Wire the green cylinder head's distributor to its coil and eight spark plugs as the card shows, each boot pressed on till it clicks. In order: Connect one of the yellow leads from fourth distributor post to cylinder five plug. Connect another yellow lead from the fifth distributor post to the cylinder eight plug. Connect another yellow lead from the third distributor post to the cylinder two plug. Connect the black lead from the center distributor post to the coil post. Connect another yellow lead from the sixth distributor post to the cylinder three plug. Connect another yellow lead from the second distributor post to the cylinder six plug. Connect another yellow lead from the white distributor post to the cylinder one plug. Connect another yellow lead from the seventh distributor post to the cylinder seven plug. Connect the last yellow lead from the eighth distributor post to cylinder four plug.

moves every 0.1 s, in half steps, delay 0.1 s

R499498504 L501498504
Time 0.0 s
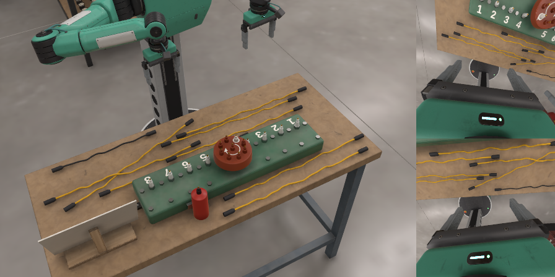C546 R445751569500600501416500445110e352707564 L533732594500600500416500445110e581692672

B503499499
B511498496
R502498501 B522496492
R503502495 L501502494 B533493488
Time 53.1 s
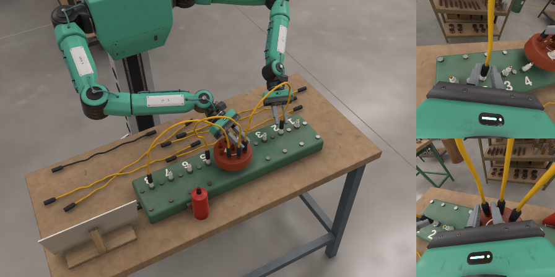C546 R517786513567550445437500422025e387746534 L554796550509550414401499490025e561737684

R457482534499496506500e474484486 L493480535503502496500
R438470552500492512500e463466479 L492470543507504495500
R422460564503488521500e453446473 L492458541513508494500
R412458569504486529500e449434473 L487454537517510492500
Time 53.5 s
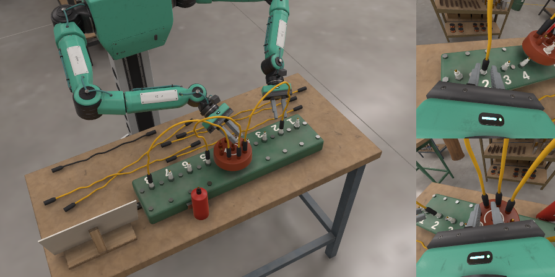C546 R509783520567553447439497421025e381742531 L554793556509552415400502491025e561733690

R402464565504484531500e447434476 L476458531517512490500e500454512
R394478552504482533500e436440479 L452472526522514489500
R383494530504482533500e428452484 L425488518526518487500
R373510515506482533500e413460486 L399502512528520486500
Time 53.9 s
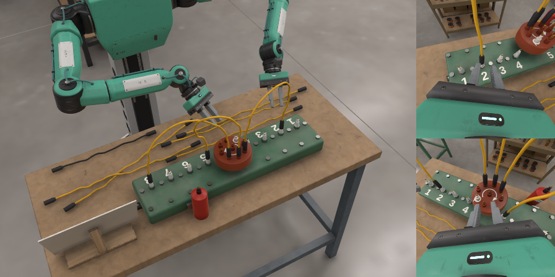C546 R490776533560567455450487414025e369729526 L549785563506562421400509500025e561724693

R368518504506484533500e407464489 L386508506530520484500
R365526501505484535500 L380514508533520482500
R367522500504482533500 L382510506531520482500
R367524502504482533500e406474505 L384512508530520484500e493480390
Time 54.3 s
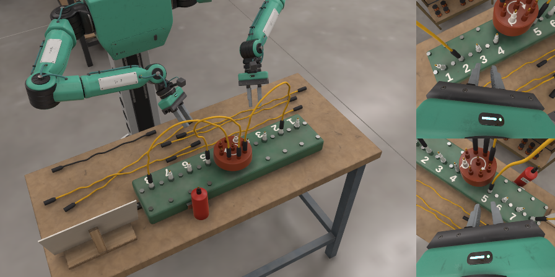C546 R463779534547581464465480409025e349722524 L526787565503577436403519517025e562721681

R365522501504482533500e408472511 L384512508530520484500e486478379
R363522501506484533500e409476516 L384510508531518482500e476478367
R361522499505484535500 L382512508531520482500e463478358
R365520499504482533500 L384510506530520484500e449474356
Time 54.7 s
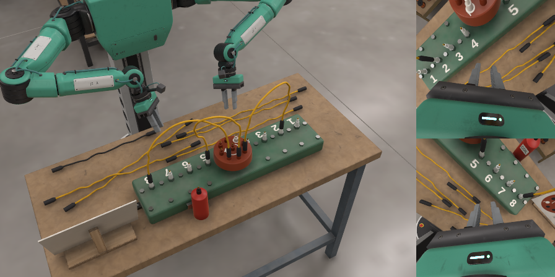C546 R435784534531591471482476405025e329717526 L502790566506588454410524535025e559716657

R365522499504482533500 L386510508530520484500
R365522499503484535500 L384510508530520484500
R365522499503484535500 L386508508530518484500
R365520499504482533500e420496539 L388510509530520484500e401490371
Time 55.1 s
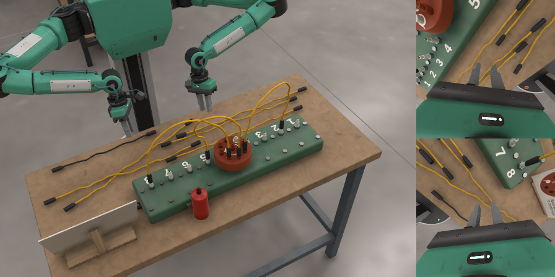C546 R407788534513596476500476403025e311715532 L478793567512596473419525553025e547712628

R365518499504484533500e421496544 L388508509528520484500e391492380
R365518501503484535500e427502546 L386508508528520484500e380500387
R367518500503484535500e431510547 L388508509530520484500
R367518500503482535500e428512553 L388508509530520484500
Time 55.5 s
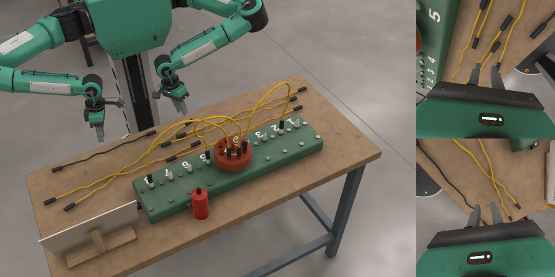C546 R379792533493598479517481403025e293715541 L454795569521597492430521569025e525710602

R367518498504482533500e429514559 L390506509530518484500
R369518500504484533500 L392506507528518484500
R375520499504484533500 L396510508528518484500
R393526497502486531500 L410520506526518487500
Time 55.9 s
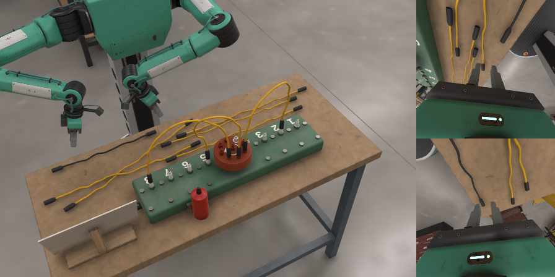C546 R351797532473594480533489406025e278718554 L430797570533594510443512581025e497714586

R426540496501488524500 L439536502519514491500
R456552494501492518500 L468552500515510492500
R485562494502494512500 L494562497511506495500
R501558494501496508500 L505558497506504497500e478534499
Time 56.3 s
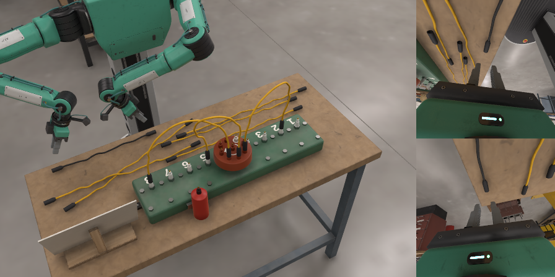C546 R334805531459589478542498409025e272721560 L416804570543588521452502588025e477723580

R504544499499496506500e521520479 L506544499502504498500
R502524500 L502526500
R497510504500500502500
L500498502500500500500
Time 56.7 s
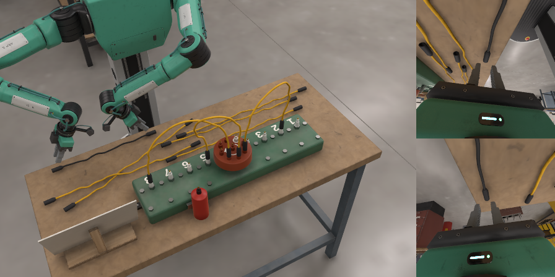C546 R334815530455587478545500411025e276725555 L417814569545586523455500589025e474729580

hold
hold
hold
hold
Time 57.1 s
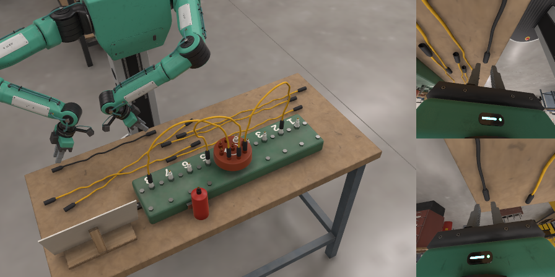C546 R334815530455586478545500411025e277725555 L417814569545586523455500589025e474729580

R504496503 L503498505
R506496503
hold
hold
hold
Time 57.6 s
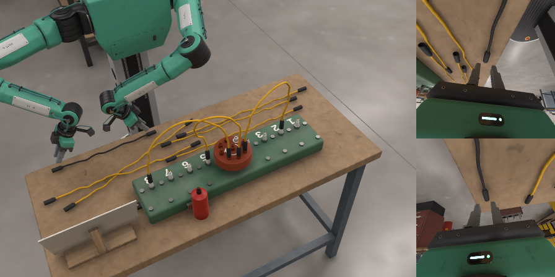C546 R335815530455587478545500411025e277725555 L417814569545586523455500589025e474729580

R502508502 L499508504
R502520502 L501520504
R500532500500498500500 L503530506
R497538495 L507536507e496516501
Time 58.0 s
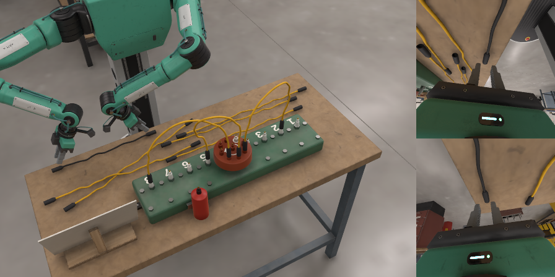C546 R335817530455587478545500411025e278725554 L417816570545586523455500589025e474731580

R491536495 L511536508498500500500
R487530494e493520507 L515530510
R488524496e493518507 L513524510
R490520499 L511518508
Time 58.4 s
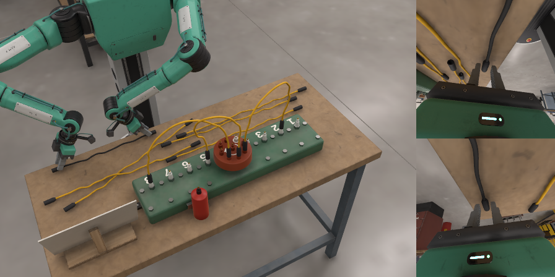C546 R333825528455587478546500411025e279728553 L419824571545586523455500589025e474734580

R496512499 L508514503
R500508502 L504508503
R500506502 L500504502
hold
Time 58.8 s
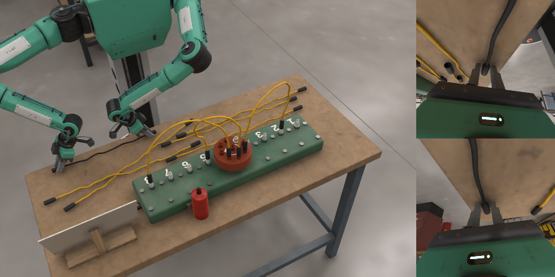C546 R332827528455586477545500411025e279730553 L420827571545586522455500589025e474736581

hold
R500506502498500498475 L500504502500500502475
hold
hold
